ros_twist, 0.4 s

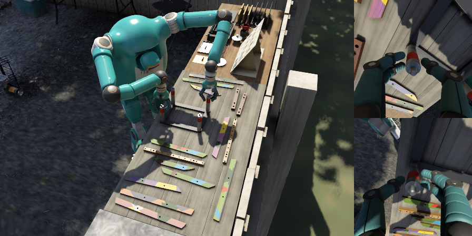R 329 -47 832, -1 -3 -100, 61 79 -3, 31, tips 0 -25 145, 12 24 147, -12 23 146. L 420 237 834, 1 -4 -100, -39 -92 4, 30, tips 0 25 146, 12 -23 147, -12 -23 147. Base. Camera 1601 -770 2134, -61 40 -69, 56 82 -2

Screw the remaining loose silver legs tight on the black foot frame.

right_twist: {linear: {x: 0.000, y: 0.000, z: -0.001}, angular: {x: 0.02, y: 0.07, z: 1.97}}
right_gripper: {position: 0.032}
right_thumb: {thumb_x: 0.000, thumb_y: 0.000, thumb_z: 0.000}
right_index: {index_x: 0.000, index_y: 0.000, index_z: 0.000}
right_middle: {middle_x: 0.000, middle_y: 0.000, middle_z: 0.000}
left_twist: {linear: {x: 0.000, y: 0.001, z: 0.001}, angular: {x: -0.02, y: 0.08, z: 1.91}}
left_gripper: {position: 0.031}
left_thumb: {thumb_x: 0.000, thumb_y: 0.000, thumb_z: 0.000}
left_index: {index_x: 0.000, index_y: 0.000, index_z: 0.000}
left_middle: {middle_x: 0.000, middle_y: 0.000, middle_z: 0.000}
cmd_vel: {linear: {x: 0.000, y: 0.000}, angular: {z: 0.000}}
